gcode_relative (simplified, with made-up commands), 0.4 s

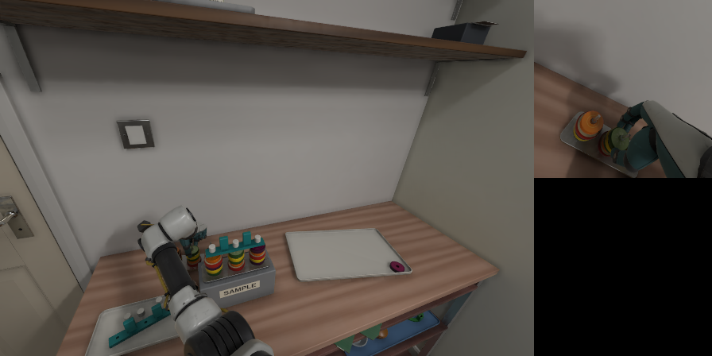R 701 -126 70, 0 0 -100, 90 -43 0, 34, tips 15 21 124, 23 69 125, 6 70 125, -10 42 56, -22 41 51. Base. Camera 111 -50 623, 76 -48 -44, -52 -86 4

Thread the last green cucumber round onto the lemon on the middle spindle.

G91 G1 X-0.2 Y0.3 Z4.6 A0.0 B0.0 C0.0 S35.6
M100 (thumb) -1.5 -19.6 3.9
M100 (index) 0.7 9.2 1.7
M100 (middle) 0.3 10.8 2.8
